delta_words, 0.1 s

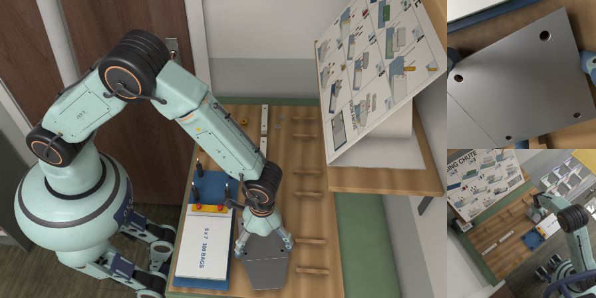R 43 904 459, 0 100 0, 81 0 59, 130, tips 0 -75 148, 59 34 149, -66 38 147. Base. Camera 932, -5 76 65, 100 6 0

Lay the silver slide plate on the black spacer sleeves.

R up 13 tipaway 0 close 15t500515502i486496502m522482504 B500500500
